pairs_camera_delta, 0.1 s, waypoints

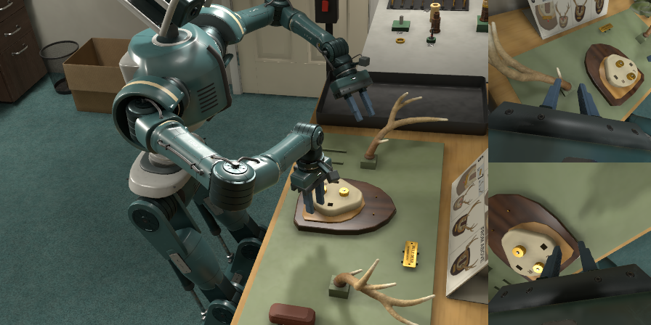R 181 107 1522, 15 81 56, -68 50 -54, 33. L 349 -139 1721, 39 92 -9, -88 34 -33, 33. Base. Camera 1118, -10 -80 -60

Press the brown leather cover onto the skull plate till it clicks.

R: position x=-9 y=+23 z=-26 rotation rx=-1.1 ry=-1.8 rz=-2.6 | L: position x=+0 y=+1 z=-1 rotation rx=+0.1 ry=+0.0 rz=-0.1 | base forward=+0 left=+0 turn_left=+0.0
